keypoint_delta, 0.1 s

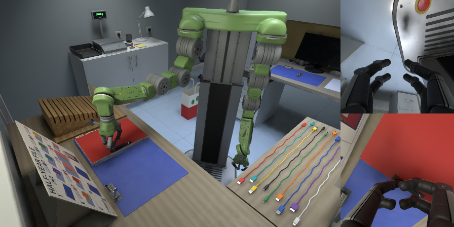R -260 660 727, -1 100 0, 18 0 98, 0, tips 0 3 145, 18 11 108, -18 11 108, -18 -11 108. L 527 1171 1083, 19 94 30, -87 2 49, 29, tips 18 23 146, 18 -22 147, -18 -22 147, -18 22 147. Base. Camera 1576, 1 55 84, 100 -1 0

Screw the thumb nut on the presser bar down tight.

R500507501491500502516500500t501494503i500500500m500500500r500500500 L500500500496500502504500498t500500501i500499500m500499500r500501500
